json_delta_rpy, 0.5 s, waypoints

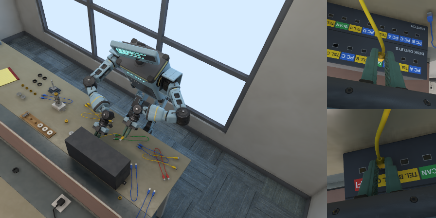R 647 17 56, 71 0 -71, -1 100 0, 13. L 549 215 179, 71 0 -70, 0 100 0, 13. Base. Camera 1342 876 1568, -62 -31 -72, -56 82 12

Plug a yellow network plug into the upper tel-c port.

{"right": {"position": {"x": 22.8, "y": -1.5, "z": -6.0}, "rotation": {"roll": 0.0, "pitch": -2.0, "yaw": -0.1}, "grip": 0.00}, "left": {"position": {"x": 0.8, "y": 0.4, "z": -0.2}, "grip": 0.00}, "base": {"forward": -0.1, "left": -0.3, "turn_left": 0.0}}
